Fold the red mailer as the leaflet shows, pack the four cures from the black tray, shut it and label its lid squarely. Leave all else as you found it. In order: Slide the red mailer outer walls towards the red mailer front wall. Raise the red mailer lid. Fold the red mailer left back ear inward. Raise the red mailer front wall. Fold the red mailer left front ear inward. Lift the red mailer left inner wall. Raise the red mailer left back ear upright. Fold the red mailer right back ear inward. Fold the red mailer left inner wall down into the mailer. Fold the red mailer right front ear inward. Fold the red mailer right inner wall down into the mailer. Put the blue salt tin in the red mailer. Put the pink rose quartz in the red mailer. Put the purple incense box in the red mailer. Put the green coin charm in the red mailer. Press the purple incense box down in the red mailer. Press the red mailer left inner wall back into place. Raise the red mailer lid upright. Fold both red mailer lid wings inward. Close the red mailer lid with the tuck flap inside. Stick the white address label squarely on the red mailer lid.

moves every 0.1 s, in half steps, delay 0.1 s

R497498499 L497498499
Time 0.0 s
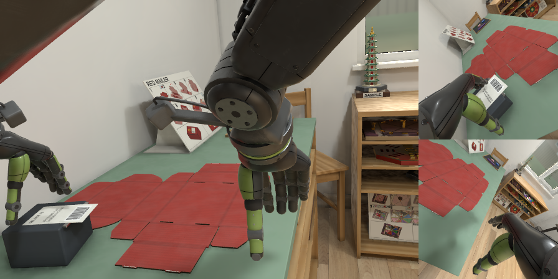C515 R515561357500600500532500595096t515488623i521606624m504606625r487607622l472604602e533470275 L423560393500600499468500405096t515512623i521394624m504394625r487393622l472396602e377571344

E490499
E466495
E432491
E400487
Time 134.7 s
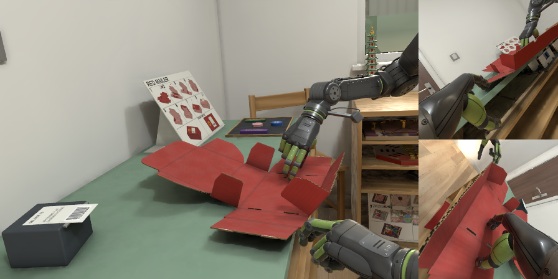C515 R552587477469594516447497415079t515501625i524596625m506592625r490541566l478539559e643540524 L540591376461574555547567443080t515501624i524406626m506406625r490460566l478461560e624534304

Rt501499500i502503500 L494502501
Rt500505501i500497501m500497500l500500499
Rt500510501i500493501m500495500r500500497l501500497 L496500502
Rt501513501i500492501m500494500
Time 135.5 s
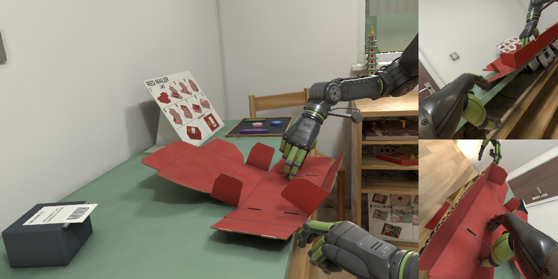C515 R552588477469594516448497415070t512506625i522596625m506586625r490541561l479539555e643540524 L537593376461574555547567443062t515492624i524414625m506415625r490460566l478461560e621536305

Rt503501500i501494501m500504500 L461508516t500489500i500513500m500512500
Rt503500500r500501499l500501499 L467500518t500490500i500512500m500512500
Rt503500501i501496501m500502500r500501501l500501501 L468498517t500491500i500511500m500504500
Rt503499501m500502500r500500502l500500502 L467490515497504499500t500496500i500505500m499502501
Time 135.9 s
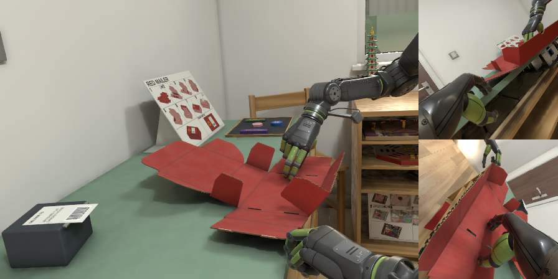C515 R552588476468593516448497415073t512505624i522595625m506590625r490541559l479540554e643541524 L531593379460573556546568444033t515479624i524428625m507433622r490460566l478461560e616538307

Rt503498500r500500503l500499502 L468470511496516497500t500498500i500503500m499498503
Rl501499502 L468452513499526498500t500497500
Rr500500502l501500502 L477448517500532500500t501495499i500504499m499497502r500500499l501500499
L487450519500534500500t501489498i499507499m500505499r500500497l501500498
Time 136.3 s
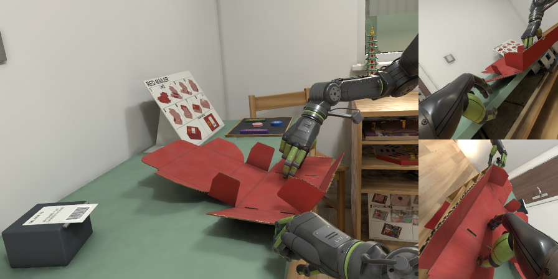C515 R551588476469594516448497415074t513504624i521594625m506591625r490541562l479539556e643541524 L527586382469573561538568438029t515476624i524431625m506432625r490460566l478461560e603531304

Rt502499500l500500501 L491450522503534501500t500499500i500500501m500499500r500499500l500501500
Rr500500501 L493454528503534501500t500503501i500497501r500500501
Rl500500501 L493458532500534500500l500500501
L492458535500536500500i500497500
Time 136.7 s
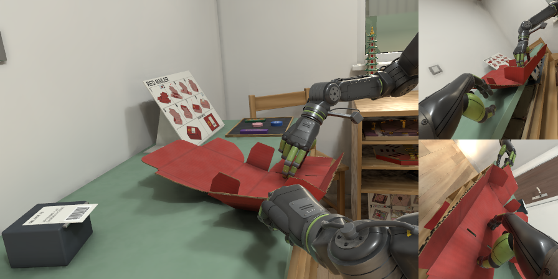C515 R552588476468593516448497415074t513504624i521595625m506591625r490541564l479540558e643541524 L526574388486572568518569430027t515474624i524433626m506432625r490460566l478461559e592526304

L494462538503536501500
Ri502497500m500501500r500499501 L498464543503534501500
Rt502498500 L500466547500534500500
L503470547500534500500
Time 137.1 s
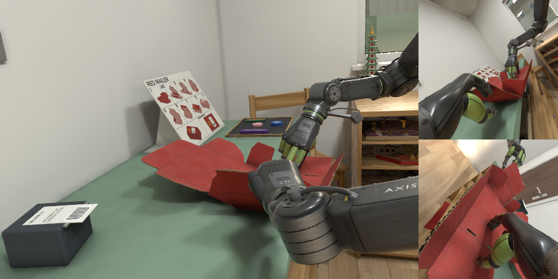C515 R551588476468593516448497415075t513504624i521595625m506592625r490540565l479540558e643541524 L526567395501571570502570429028t515475624i523432625m506432625r490460566l479461559e581526310

L503474549501534502500
L503480549501534502500
L504484551501534502500
L510488557501532502500i500501500
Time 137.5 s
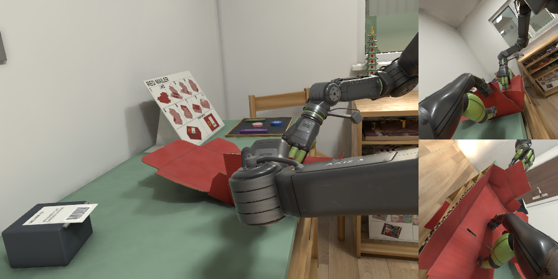C515 R551588476469594516447497415075t513504624i521595624m506592625r490540565l479540558e643541524 L528562407520571568480571432028t515475624i524431625m506432625r490460566l479461559e571529321

L517492565500524500500
Rl500499501 L512494539495514503500
L491496486484504508500
L477496447477496511500m500499501
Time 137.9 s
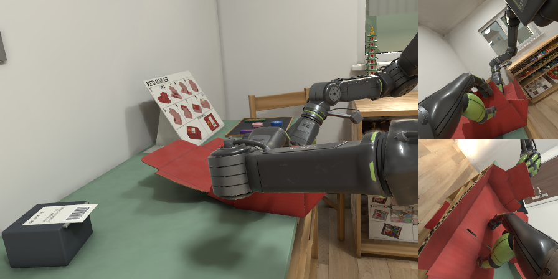C515 R551588476469594516447497415075t513504624i521595624m506592625r490540565l479539559e643541524 L530561414527573563471568433028t515475624i524432625m506432625r490460566l479461559e566528327

L474496435474494510500
L474496435474496510500
L473492433474500510500
L472494431476500509500
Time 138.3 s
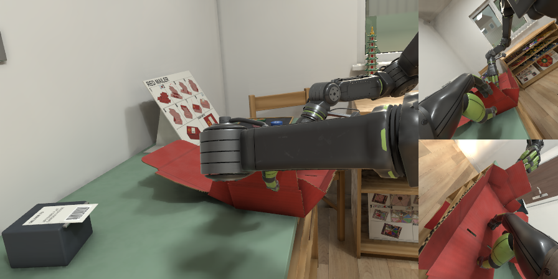C515 R551588476469594516448497415075t513504624i521594624m506592625r490540565l478539559e643541524 L525560399519585548468552421028t515475624i524432625m506431626r490460566l479461559e566519319

L469500430477500508500
L477484462478500510500m500500499
L493448514479500512500
L497438563481500516500
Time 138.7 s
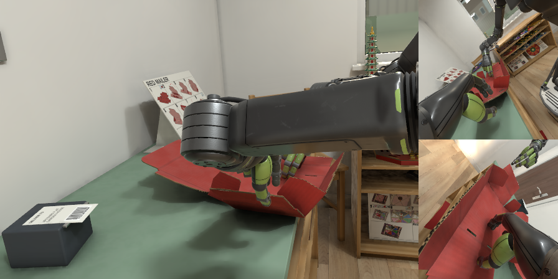C515 R551588476469594516448497415075t513503624i521594624m506592625r490540565l478539559e643541524 L520558388512593534466536413028t515475624i524432625m506431625r490460566l479461559e565513316

L487456593481498516500
L473480606483498515500
L467494607484500517500
L466500605484500517500
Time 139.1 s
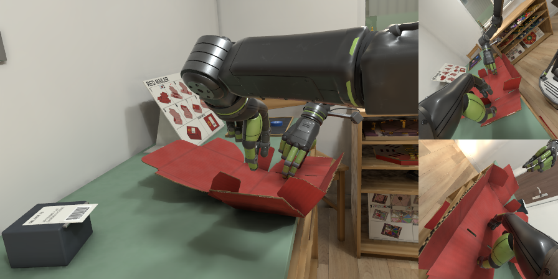C515 R551588476469594516447497415075t513504624i521595624m506592625r490540565l478539559e643541524 L516550407501598521463520409028t515475624i524432625m506431625r490460566l479461559e555511328

L466502605484498517500
L464512601485498516500
L465530594485498514500
L471556574490498511500
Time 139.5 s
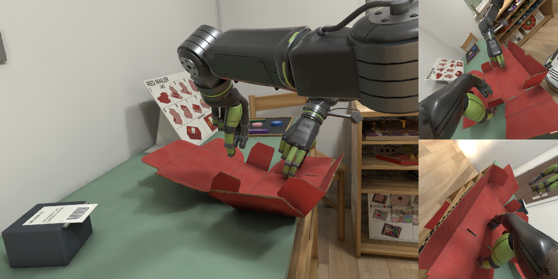C515 R551588476469594516447497415075t513504624i521595624m506592625r490540565l478539559e643541524 L508552428491599509463505407028t515475624i524432625m506431625r490460566l479461559e547510349

L477582544496500506500
L484586518
L492562506
L495540503
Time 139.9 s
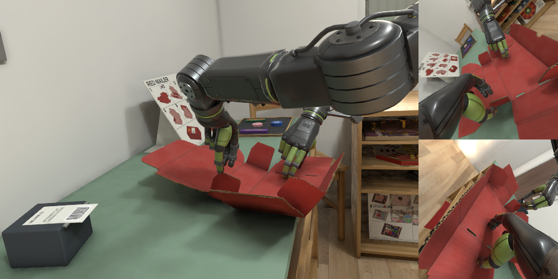C515 R551588476469594516448497415075t513504624i521595624m506592625r490540565l478539559e643541524 L503567436487599505463500407028t515475624i524432625m506431625r490460566l479461559e547516358

L496534502
L496528502
L498514501
hold
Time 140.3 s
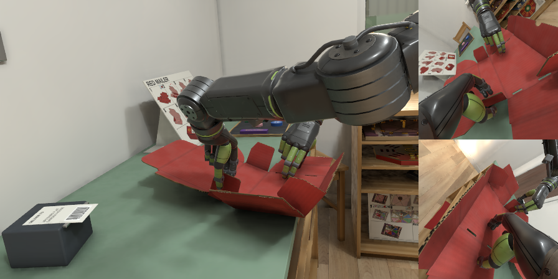C515 R551588476469594516448497415075t513504624i521595624m506592625r490540565l478539559e643541524 L502574436487599506463500407028t515475624i524432625m506431625r490460566l479461559e548518360

hold
hold
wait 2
L503498501
hold
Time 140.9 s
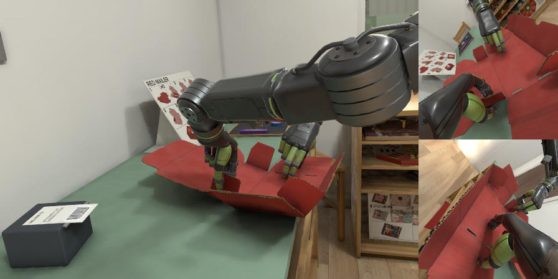C515 R551588476469594516448497415075t513504624i521595624m506592625r490540565l478539559e643541524 L503574436487599506463500407028t515475624i524432625m506431625r490460566l479461559e548518360

hold
hold
L497500504t500495500i500505500m500504500
L495498509500502500500
L494496512500504500500t500495500i500506500m500504500
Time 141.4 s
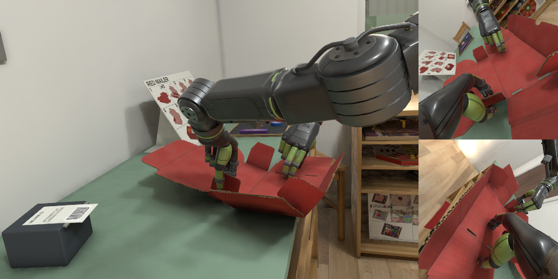C515 R551588476469594516448497415075t513504624i521595624m506592625r490540565l478539559e643541524 L502574437487599506462500407021t515471624i524436626m506434625r490460566l479461559e548518360

L494498512500504500500t500496500i500506500m500504500
Lt500496500i500506500m500504500
Lt500496500i500506500m500504500
Lt500496500i500506500m500504500
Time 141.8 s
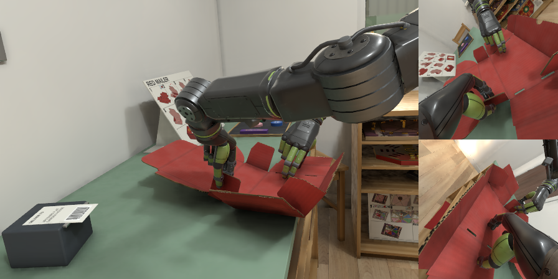C515 R551588476469594516448497415075t513504624i521595624m506592625r490540565l478539559e643541524 L502574438487599506461501408009t516466624i524444626m506440625r490460566l479461559e547517363

R504524509 Lt500496500i500506500m500504500
R504498509 Lt499495500i500505499m500504500
R503472505 Lt499495500m500504500
R485466478499502494500t501498500i502496501r500500501 Lt499500500m500504501
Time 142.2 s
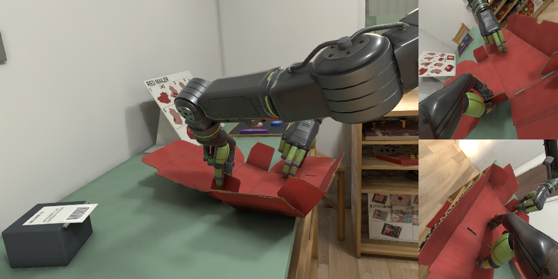C515 R551585477471594517447499415075t514502624i523592625m506592625r490540565l478539559e643540525 L501574439487599506461500408001t515463625i524448626m506445625r490460566l479461559e547517363

R471478449496502491500 Li500501500m500505500
R465490435495502489500 Lt500496499m500500499
R463496436495502489500 Lt502483495i498506498m500504497r500500499l500500499
R466506443496502491500 L502498499t503473489i497511495m499508495r500500497l501500497
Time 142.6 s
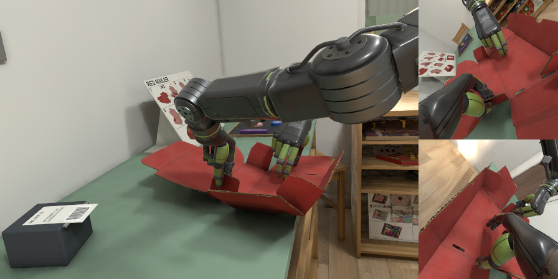C515 R544583465478597514446500416076t515501624i524592625m506592625r490540566l478539559e630542517 L501574438487599506461500408000t515461625i524448626m506446625r490460566l479461559e547517362

R471520454494502492500 Lt504468484i495516492m499514492
R484534472 Lt504470485r500500497l501499497
R496540491499500498500 L506496499499500503500m498513493r500500497
R504530500 L526494490502502510500l500500498
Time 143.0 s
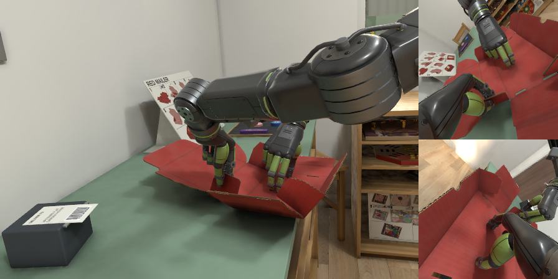C515 R540588458481598510445498416075t515501624i523590625m506592625r490540566l478539559e625544511 L502574438486599506461500408000t516460624i528450625m509447624r490460562l479460556e547517362

R507530506i501503500 L547492482508502516500t503469485r500500497l500500498
L560500476509500520500
Ri502504501 L562512477509500520500m497511494r500499497l500499498
Rt501500501i502505501 L560528478509502518500
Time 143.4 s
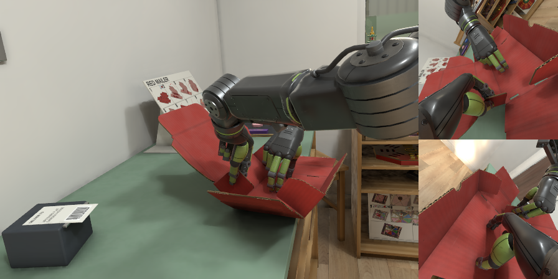C515 R540588458481598509446497416075t514501624i522589625m506592625r490540566l478539559e625545511 L512573434471595512461500408000t514460624i528450625m507448623r490460559l479460553e552520345

Ri503506501 L554540479509502518500t507468485m498510496l500499498
Ri503507500 L541546483509502520500t508468484i492516492m499509496r500499499
Rt502500500i503508499 L524546491510502522500
L510534498507502514500
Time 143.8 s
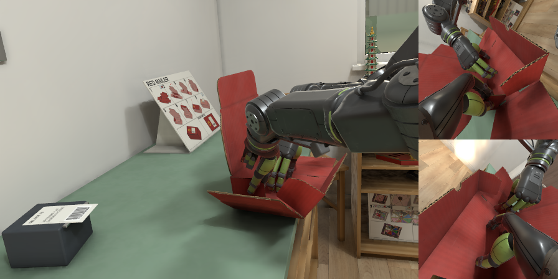C515 R540587458480598509445497416074t514502625i522590626m506592625r490540566l478539559e625545511 L520578431456587519461500408000t514460624i521447626m507449623r490459557l478459551e559524334

Ri504508499 Lt508469485i498519491r499499499l500499499
Ri504508499
L496520497
Rt502498500i504509499
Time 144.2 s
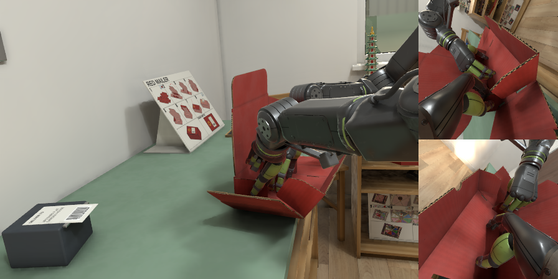C515 R540588458480598510445497416074t515503625i523590626m506592625r490540566l478539559e625545511 L520578432453586521460501408000t514460624i523447626m507449623r490458556l478458551e560525333

R502530504505496496500 L498520496496496497500
R500530504505494496500 L500520496496492497500
R499530507505492496500t502498500i504507498 L502520495496492497500
R500530509505490496500t500499500 L502520495496492497500
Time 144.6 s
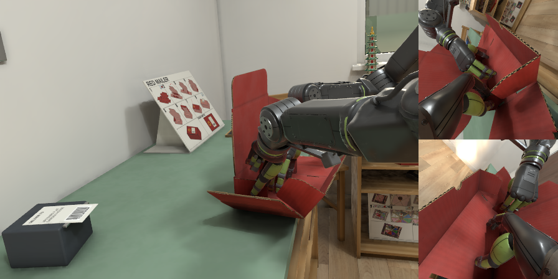C515 R540588458481598510448498414079t517500624i525596625m506592625r490540566l478539559e624544511 L520578431452585519464501407000t514460624i523448626m507448623r490458556l478458551e560525332

R498530510503490496500i502503499 L504520494498492496500
R499528512501490497500t497500500 L505520496496492497500
R497528512502490499500t495501500i501501500 L506520495496492495500
R497530512502490499500t493501500 L508520494496492495500
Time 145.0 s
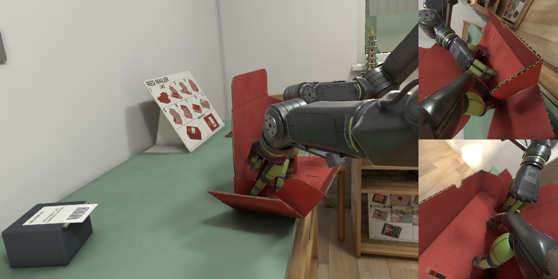C515 R539588458481598509453499412081t521499624i526597624m506592625r490540566l478539559e622543511 L520579431451585517470501405000t513460624i523448625m507448624r490458556l478458551e561526332

R497528512502490499500t492502500i500499501 L508520494496492495500
R496528511504492498500t493503500i499498501 L510520493496492497500
Rt495503500i498496502
R500528509504498500500i498495502 Lt510469484m498510496r500499500
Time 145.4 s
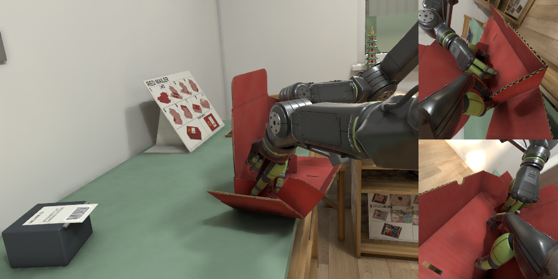C515 R538588459481598506459498409081t513500624i527598624m506592625r490540566l478539559e621542512 L520579431449585514475501403000t512460624i523449625m507447624r490458556l478458551e562527332

Ri497494502
Rt498504500i497493501
R502522508t499504501i497492501
R500496509t499505501i497491501 L505520496495510494500
R502464508t500505501 L500520496495520494500
